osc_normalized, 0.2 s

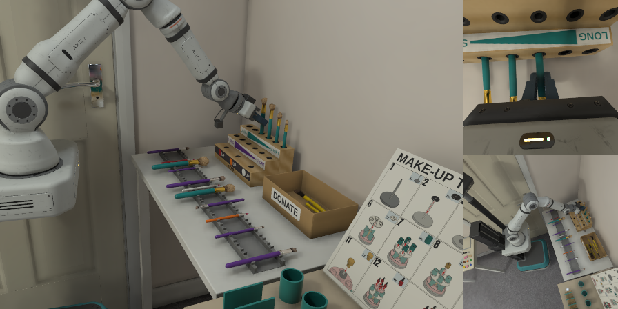R 769 169 159, 82 20 -54, -23 97 1, 12. Camera 259 -1057 522, 29 89 -35, 95 -30 4

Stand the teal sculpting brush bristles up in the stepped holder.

[-0.002, 0.006, -0.004, 0.000, 0.000, 0.000, 0.52]
